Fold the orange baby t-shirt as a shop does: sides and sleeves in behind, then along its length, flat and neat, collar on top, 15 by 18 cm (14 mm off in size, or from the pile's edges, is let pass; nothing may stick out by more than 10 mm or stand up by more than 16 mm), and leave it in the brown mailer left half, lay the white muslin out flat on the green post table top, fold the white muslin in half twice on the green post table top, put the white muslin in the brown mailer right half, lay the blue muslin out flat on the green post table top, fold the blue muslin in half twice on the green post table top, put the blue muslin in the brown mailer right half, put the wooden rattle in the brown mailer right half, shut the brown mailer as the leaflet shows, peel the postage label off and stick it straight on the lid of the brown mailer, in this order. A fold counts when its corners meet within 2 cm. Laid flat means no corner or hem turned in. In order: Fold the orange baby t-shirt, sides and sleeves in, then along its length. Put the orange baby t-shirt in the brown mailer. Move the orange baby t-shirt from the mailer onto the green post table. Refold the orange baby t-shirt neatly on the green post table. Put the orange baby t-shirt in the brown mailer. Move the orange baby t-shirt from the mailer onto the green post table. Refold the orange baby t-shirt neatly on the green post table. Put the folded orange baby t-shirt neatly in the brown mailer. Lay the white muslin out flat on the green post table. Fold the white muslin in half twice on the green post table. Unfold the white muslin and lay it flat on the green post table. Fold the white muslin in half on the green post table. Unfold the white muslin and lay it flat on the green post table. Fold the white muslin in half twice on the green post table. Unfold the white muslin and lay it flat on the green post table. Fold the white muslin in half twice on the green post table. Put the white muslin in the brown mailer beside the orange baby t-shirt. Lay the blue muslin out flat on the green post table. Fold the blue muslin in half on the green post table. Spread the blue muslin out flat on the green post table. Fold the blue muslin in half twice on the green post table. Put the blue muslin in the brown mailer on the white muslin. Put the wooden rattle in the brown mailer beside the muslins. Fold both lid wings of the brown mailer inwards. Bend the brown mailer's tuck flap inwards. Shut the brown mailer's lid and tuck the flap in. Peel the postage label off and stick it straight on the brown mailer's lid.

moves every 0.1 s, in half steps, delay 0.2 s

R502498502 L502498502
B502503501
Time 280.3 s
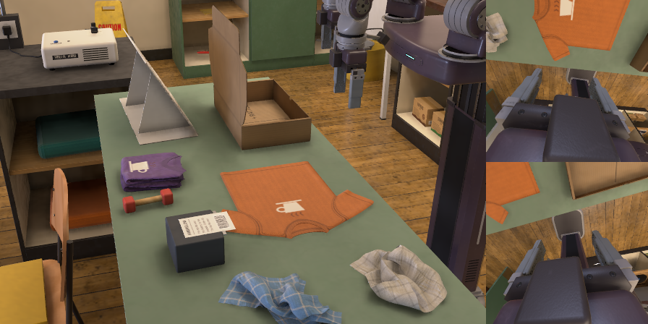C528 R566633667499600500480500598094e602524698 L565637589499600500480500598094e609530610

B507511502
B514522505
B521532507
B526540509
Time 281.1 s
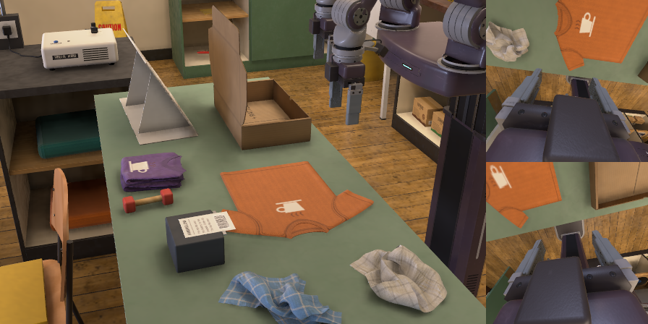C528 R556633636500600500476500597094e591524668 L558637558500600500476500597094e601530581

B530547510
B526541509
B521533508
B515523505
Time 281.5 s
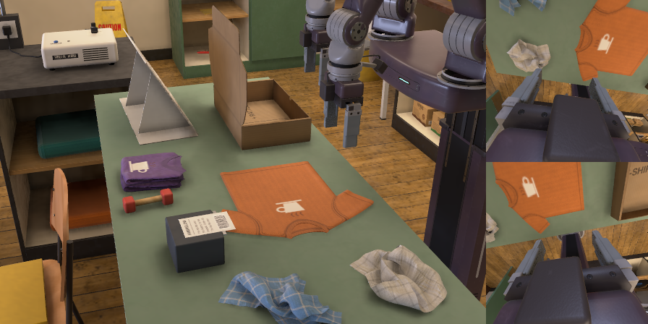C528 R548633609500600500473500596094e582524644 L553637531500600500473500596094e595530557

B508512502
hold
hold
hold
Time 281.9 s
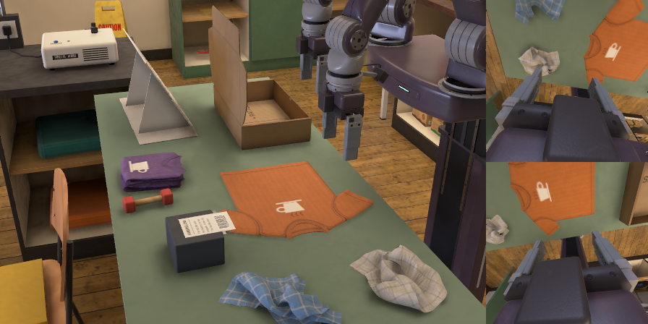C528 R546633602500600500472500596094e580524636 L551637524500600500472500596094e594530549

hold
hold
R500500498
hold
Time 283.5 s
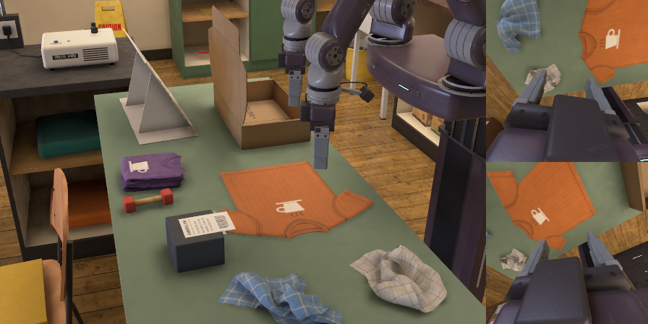C528 R534646607500600500520500598077e566533632 L542648531500600499520501598077e582538550

R472530513500532502496 L477526519500534500496
R472530513500532502500 L477526519500534500500
R470532514500534502495 L477528519500534502496
R470534514500534500500 L479530520500534502500
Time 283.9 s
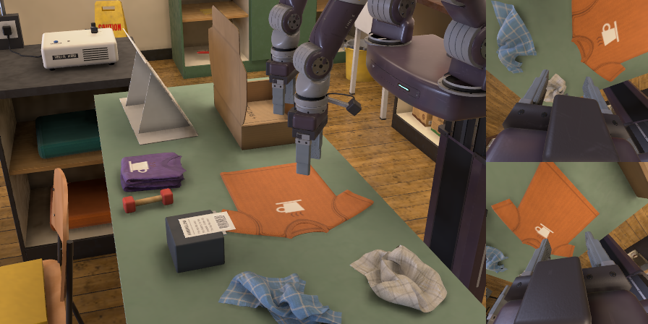C528 R527653610500600500544500590069e559538631 L536655535500600499545500589069e577544551

R468536514498534500496 L479532518500534500496
R468536512498534502500 L477534519500532500500
R468538512500534502496 L477534519500532502495
R468542514500534502500 L479536518500534502500
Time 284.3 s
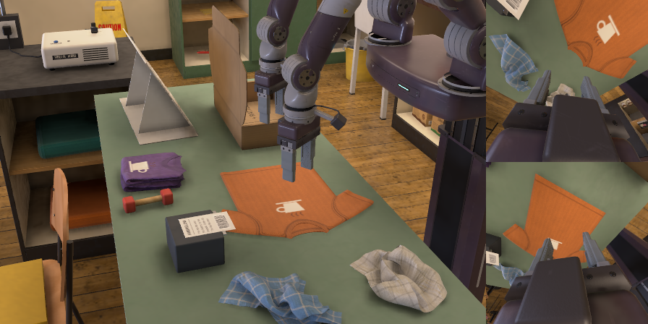C528 R519662613500600499567500574060e552545631 L530662539500600500567500575061e571550552

R468546514500532502496 L479542518500534502496
R466550513500530502500 L479548518500532502500
R464556513500530502494 L479552518500530500495
R464564513500528500500 L479562520500528500500
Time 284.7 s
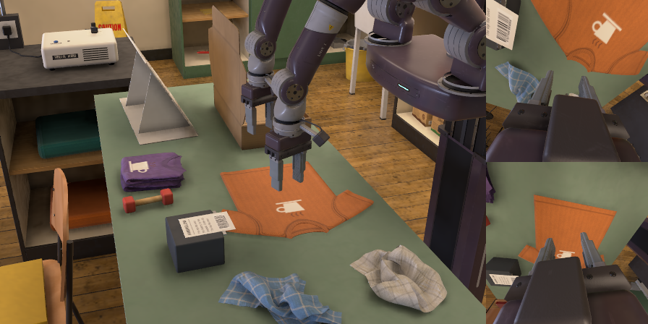C528 R511672615500600500583500555052e544555631 L525672543500600500584500555052e565559553

R462572515498526500496 L481572520500526502495
R464572513498524502500 L483572517500522502500
R470564512500520502500 L485566515498520502500
R475550509500516502500 L488552512498516502500
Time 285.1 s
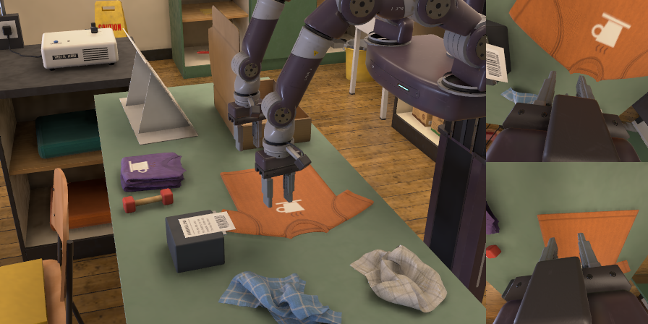C528 R502688618501600499593500537042e536571633 L520688547501600500593499537042e558573555

R483536505500512502500 L494536509500512502500
R493518503500506502500 L497518505
R498504502498502502497 L500504502500502502497
R502498500498500502497 L502498502500500502497
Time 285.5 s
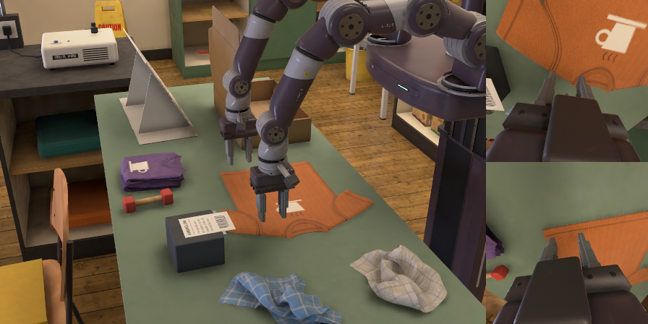C528 R498697620501600500596499528042e533580633 L518697549500600500596500528042e556581556

hold
L502498500500500500500
R500498500
hold
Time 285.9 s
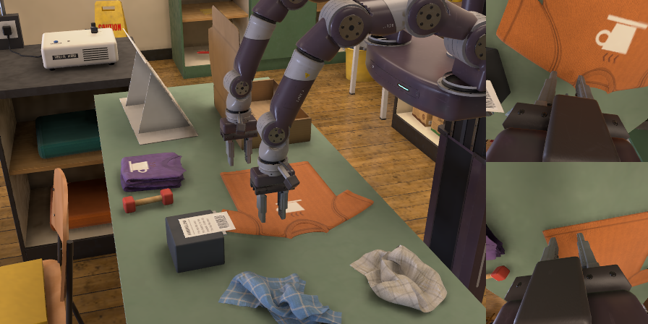C528 R498697620500600499596500527039e533580633 L518697549500600500596501527039e556581556

hold
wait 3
R504496499 L502496502
hold
R502496502
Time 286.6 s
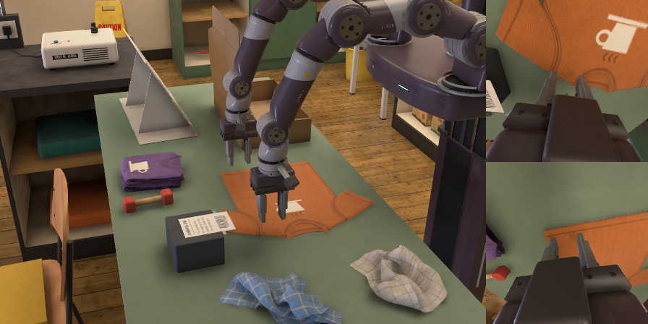C528 R498697619500600499596500528039e533580633 L518697549500600500596500527039e556581556

hold
hold
R502508502 L504508499
R504518501 L504516499
R504522501 L502520500
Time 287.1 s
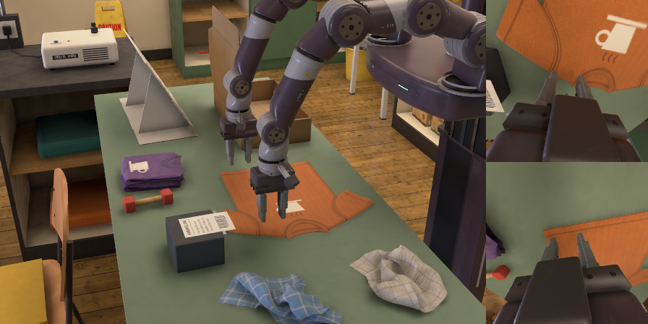C528 R498697620500600499596501528039e533580633 L518697549500600500596501527039e556582556

R506522501 L502520500
R504520501 L504520499
R504518501 L502518500
R505510503 L502512502
